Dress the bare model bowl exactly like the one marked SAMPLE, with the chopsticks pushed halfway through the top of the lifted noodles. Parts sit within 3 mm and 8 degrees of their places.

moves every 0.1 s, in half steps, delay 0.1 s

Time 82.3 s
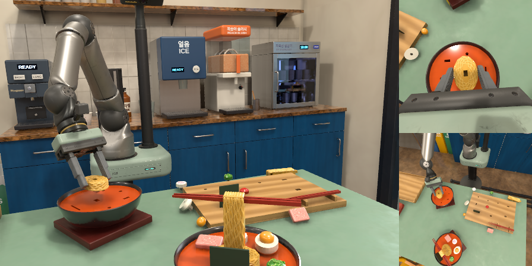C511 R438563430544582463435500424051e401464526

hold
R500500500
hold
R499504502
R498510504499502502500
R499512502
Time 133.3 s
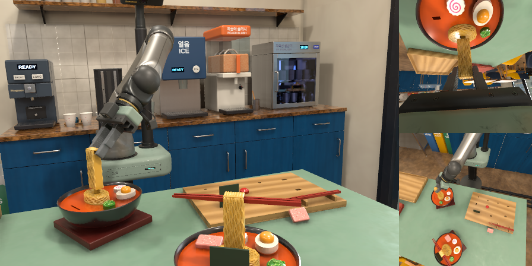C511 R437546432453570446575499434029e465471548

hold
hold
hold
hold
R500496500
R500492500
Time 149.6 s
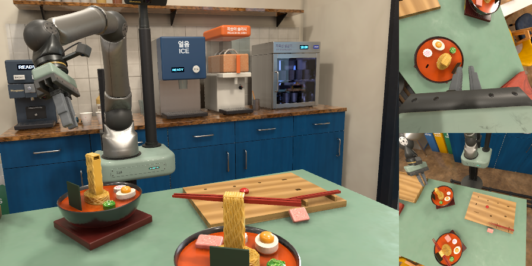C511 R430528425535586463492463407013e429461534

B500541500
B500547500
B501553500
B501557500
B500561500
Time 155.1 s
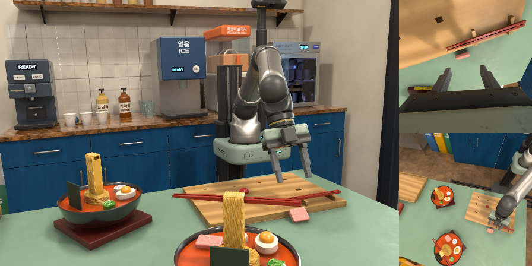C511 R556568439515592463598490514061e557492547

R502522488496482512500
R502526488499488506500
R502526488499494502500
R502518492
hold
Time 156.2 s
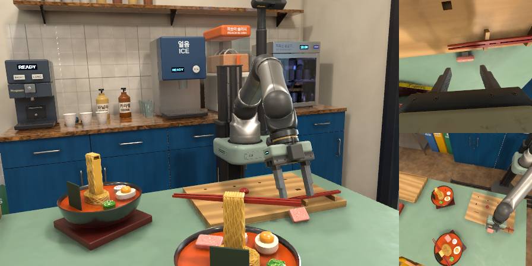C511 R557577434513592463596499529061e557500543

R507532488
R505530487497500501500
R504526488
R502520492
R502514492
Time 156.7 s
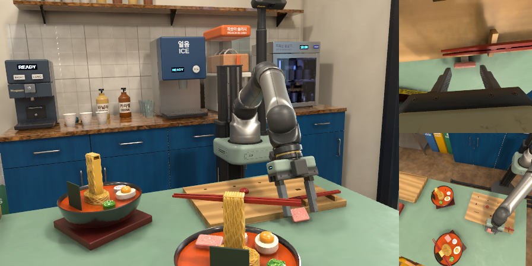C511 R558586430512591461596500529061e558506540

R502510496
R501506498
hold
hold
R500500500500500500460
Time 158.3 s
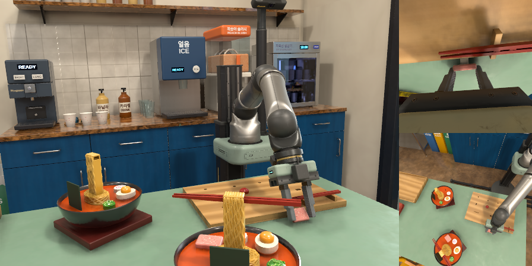C511 R558588429512591461596500529042e558508539

R476456503495512504500e515470515
R457454505494520508500
R433454508491526509500
R407456510490528511500
R397462511488526510500
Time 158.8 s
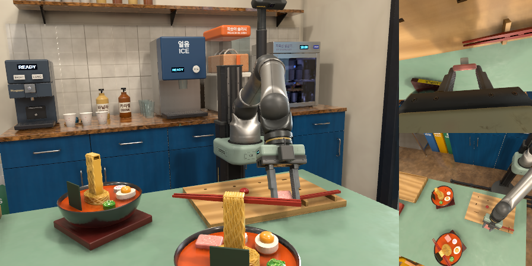C511 R546576431500589454599507513042e560500543

R396466513488526510500
R392468516488524510500
R393472514487522507500
R392476513486522506500
R393476514486522506500
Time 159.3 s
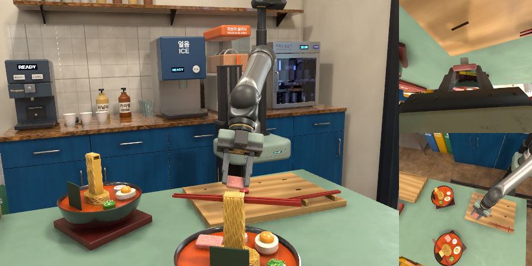C511 R519568434483583446599514491042e556491548

R393478514486520506500
R393480514486518504500
R391480515486520504500
R392480516484520505500
R393482514484518505500
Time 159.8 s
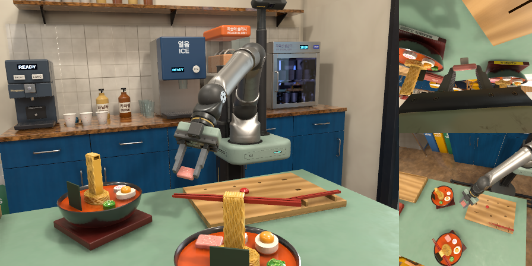C511 R489561438468574441594516470042e547489549

R392484516482518504500
R393486514479518505500
R392486516479518505500
R391490515478518504500
R393494514476518503500
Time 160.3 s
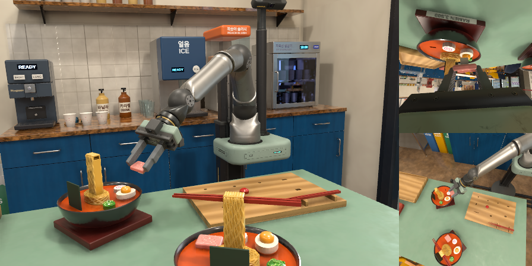C511 R456557443453559435585512450042e534490550

R405500513476518503500
R419506512475516505500
R442512508478514504500
R463520506483510502500
R483528502490506502500
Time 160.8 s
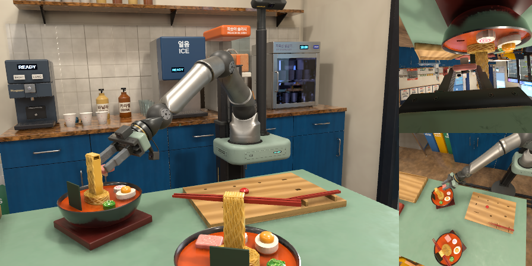C511 R434558446441543432576502436042e519494552

R492528503e477512501
R498516499e483506502
R498506499e495502502
hold
hold
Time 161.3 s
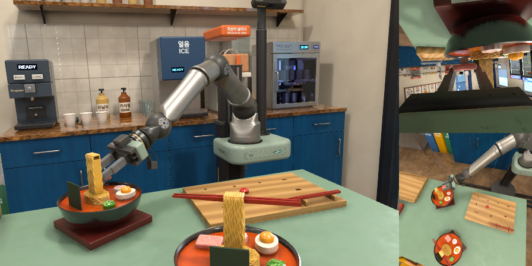C511 R432563446440541431575501434042e514497552

hold
R501504498
R499508497499498497500
R499510497
R498510499500500500500
R503510499
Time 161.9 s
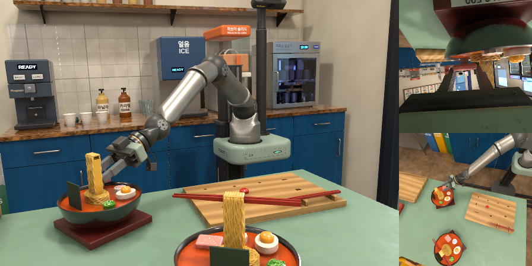C511 R432565446441541431576500435042e513498552

R500510500
R500510500
R501510498
R500510500
R500510500
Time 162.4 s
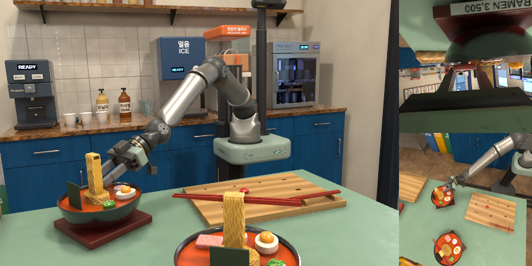C511 R432567446440541431576500435042e512499552

R500510500
R500508500
R500508500
R500508500
R500506500
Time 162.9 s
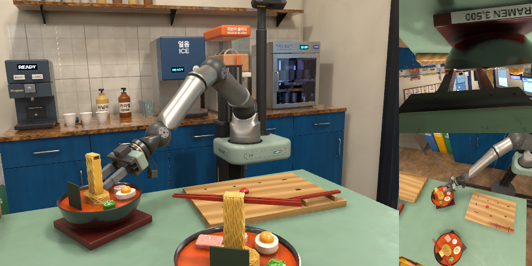C511 R432570446440541431576500434042e512501551

hold
hold
R500500500500500500510
R500498500500500500507
hold
hold
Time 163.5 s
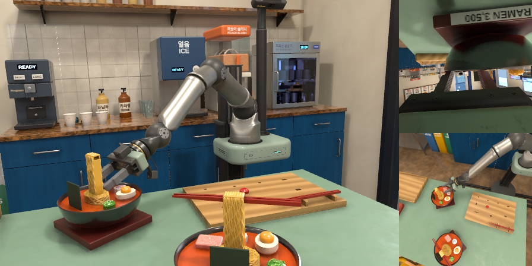C511 R432570446440541431576500435050e511501551

hold
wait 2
R512490515
R529482531501500498500
R549474539502502496500
R569478536505506494500
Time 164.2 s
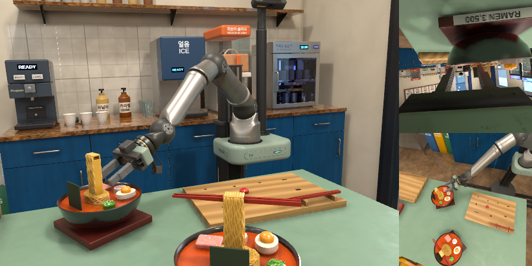C511 R435568449440541431575499434049e512496554

R589482529507508490500
R602486520507510486500
R606492513507510486500
R606496508507510490479
R596500507506508492500
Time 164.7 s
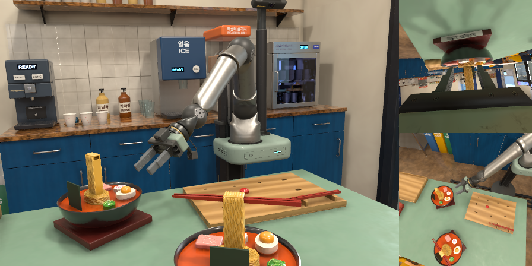C511 R462564457441552439570496429049e538483555

R589498502504506493500
R585496502504508493500
R599496500504508493500e662584492
R613494500504508493500
R608496505506510492500
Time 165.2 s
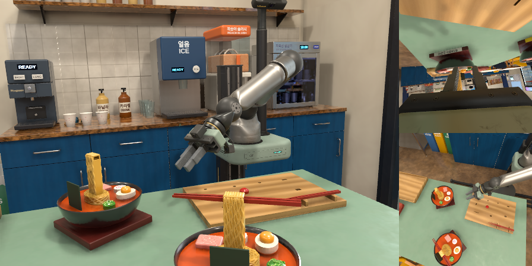C511 R489563458441559445565494424028e580496550

R610502501506508492500
R610504501505508494500
R607504502505510494500e575558528
R611506499505508494500e565554527
R607504502506508492500e553544528
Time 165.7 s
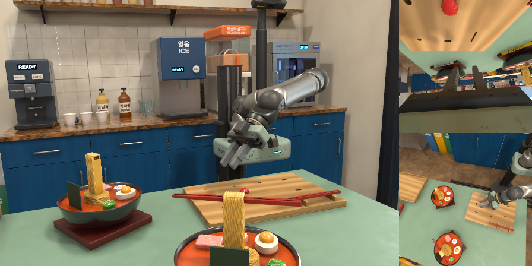C511 R519563458441566453558493418028e606512557

R607504502506508492500
R606506499505510494500
R606506499505510494500
R608508500505510494500
R608508500505510494500e519528512
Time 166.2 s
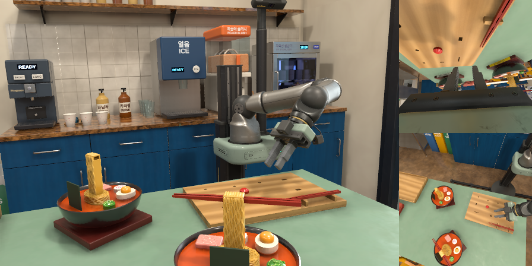C511 R549564458442572462550494413028e618522564

R608508500506510492500e511522506
R606510499506510492500e504516500
R604512500506510492500e498514495
R599518500506512492500e491514486
R589522499506514492500e482514475
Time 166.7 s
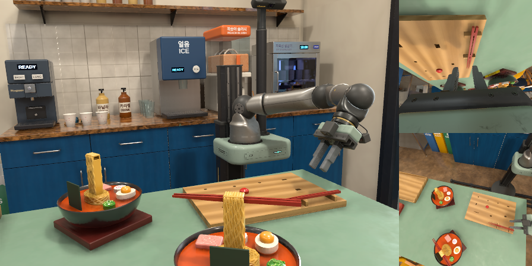C511 R579567458443577472540496408028e621528565

R572528497509514491500e470516466
R546534495508512493500
R513536493505506496500
R494530495
R493516496
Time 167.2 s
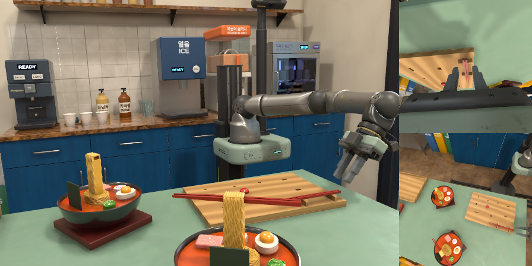C511 R592575457445581482531500405028e615533558

hold
hold
R492510498
R484522496
R484524496501502498500
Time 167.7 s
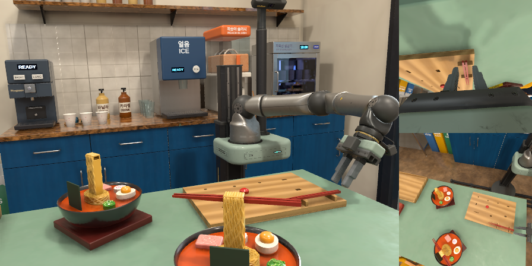C511 R590578457445582482531499405028e615534558

R487520495
R490514497
R492510498
hold
R496504498
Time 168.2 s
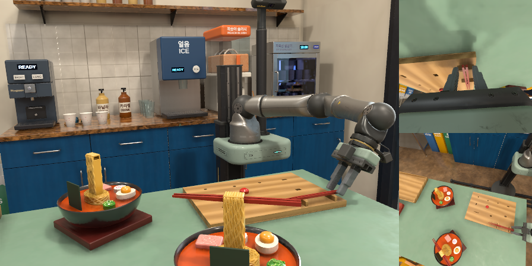C511 R587582456446582482530499405028e614536557

R498502499502500501471
hold
R500500500500500500500
hold
hold
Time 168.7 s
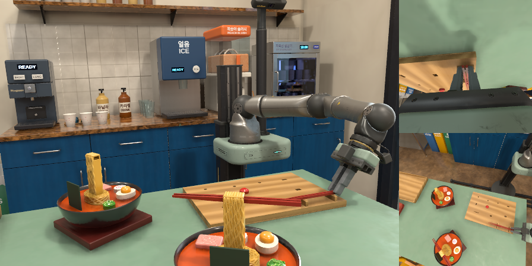C511 R587583456446582483530500405011e613536556

hold
R502486501
R502472501501496498500
R504464502504490497500
R506462501507484495500
R509458500510478494500
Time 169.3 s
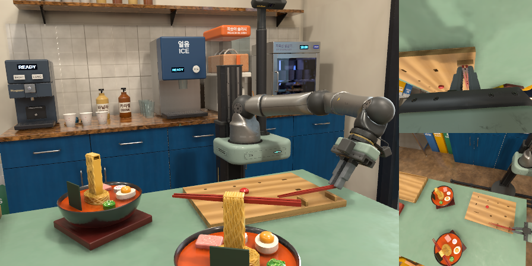C511 R587579456447583482532500405011e614532557

R511452501511476492500
R514450503511474492500e496462507
R513452505511474492500
R512460502508476493500
R511470501508478493500
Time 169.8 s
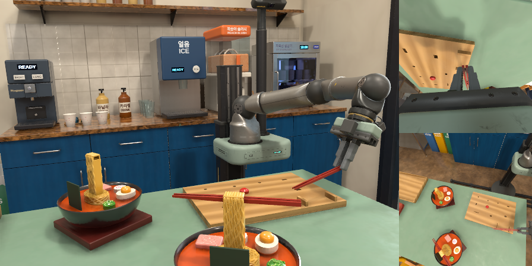C511 R591565457458588479555507417011e613521559

R508480502505482494500
R504486500504486497500
R503494499503492499500
hold
hold
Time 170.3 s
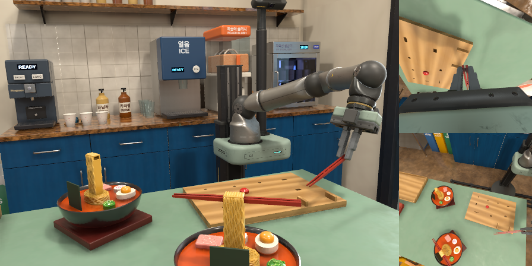C511 R593560457465591478567508426011e612516560

hold
B500498500
B500491500
B500480500
B500469500
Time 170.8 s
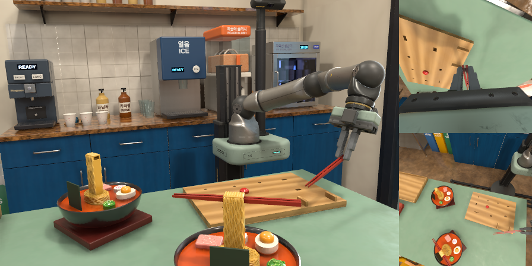C511 R592560456465591478567508426011e610516559

B500460500
B500452500
B500446499
B500441499
B500437500
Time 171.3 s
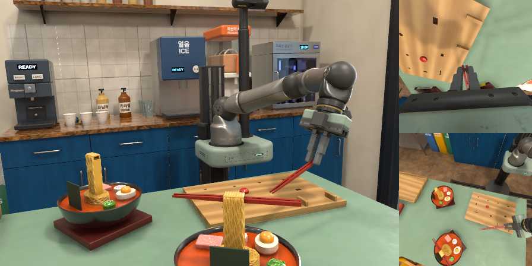C511 R566560447465591478567508426011e588516551

B500434500
B500434500
B500436500
B500439500
B499444499
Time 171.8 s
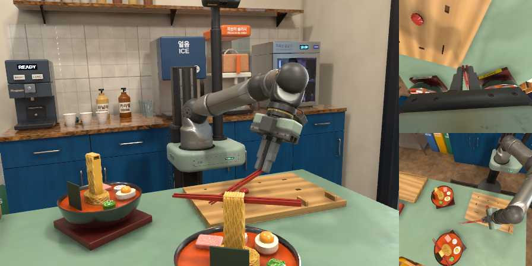C511 R532560435465591478567508426011e554516539

R502500501 B499450499
B501458500
B501466500
B499475500
B499486500
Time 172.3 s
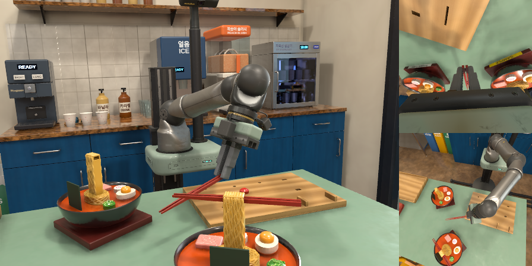C511 R509560427465591478567508426011e529516530

hold
hold
hold
hold
hold
hold
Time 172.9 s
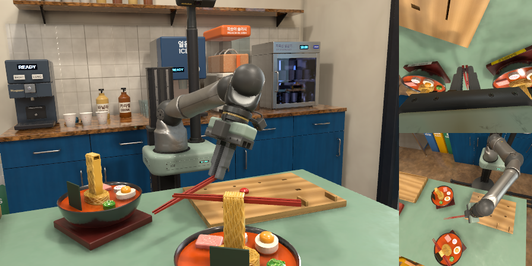C511 R507560426465591478567508426011e526516529

R499478502
R496454503500498500500
R488432505502490496500
R476422508505480494500
R458418516505474494500
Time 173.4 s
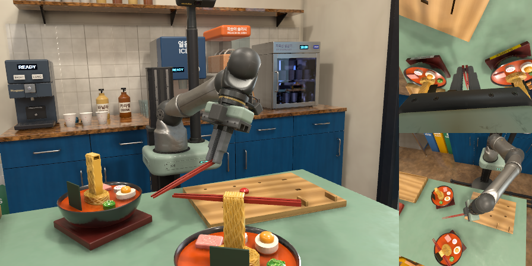C511 R506551427467591477570508429011e524510530

R444422525506470492500e480434526
R431430532506466492500e480434530
R420442532504466493500
R413454536503466495500
R410462539503468495500
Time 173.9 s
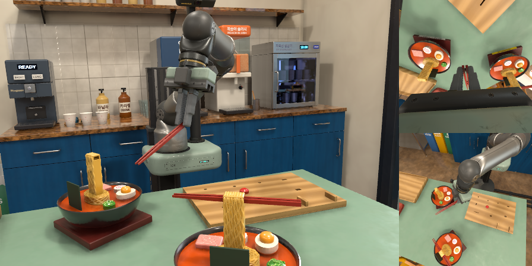C511 R487529435482595473589504456011e517491536

R407470539501468494500
R404478540501468494500e452448522
R404484540500468496500
R405490538500470496500
R403494539498470495500
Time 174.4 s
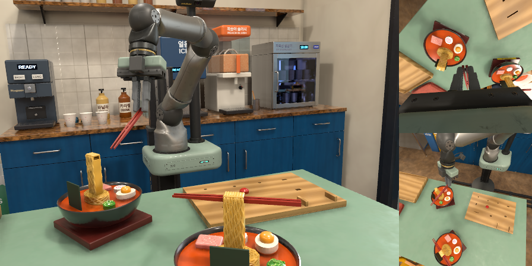C511 R461523446496596471599499485011e505475544

R402500541496470495500e437464512
R403504542496470495500e437470508
R405508538496468495500e434476501
R402514537494468495500e432482496
R404518537493470496500e431490493
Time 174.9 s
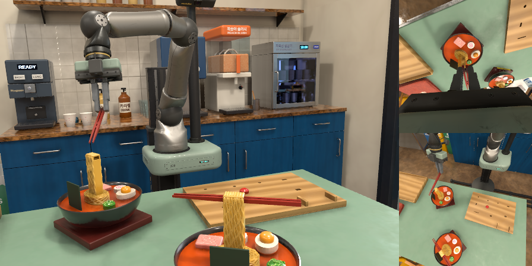C511 R437523456509594468599495512011e487466546

R405522538491468495500e431496489
R406528537491468495500
R408534533488468496500
R414540531486466497500
R423544525486466497500
